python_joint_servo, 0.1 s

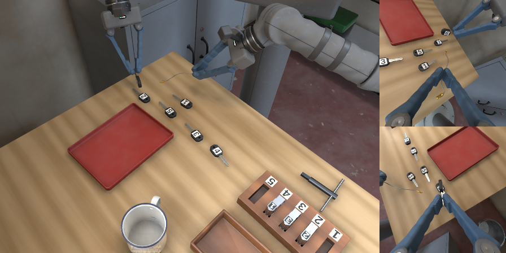R joints 87 94 -96 131 -108 57 -19, 437 -342 968, 43 37 -82, 65 -76 0, 1. L joints 67 20 -79 121 -143 70 21, 398 -167 979, 15 -70 -69, -88 -42 23, 0. Camera 1046 7 1586, -59 -18 -78, -32 95 3
right.servo_j([1.526, 1.635, -1.670, 2.278, -1.884, 0.999, -0.338])
right.gripper.move(0.001)
left.servo_j([1.172, 0.343, -1.375, 2.108, -2.488, 1.227, 0.364])
left.gripper.move(0.000)

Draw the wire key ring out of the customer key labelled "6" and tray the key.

right.servo_j([1.518, 1.456, -1.641, 2.083, -1.854, 1.005, -0.357])
right.gripper.move(0.000)
left.servo_j([1.171, 0.458, -1.340, 1.999, -2.258, 1.009, 0.004])
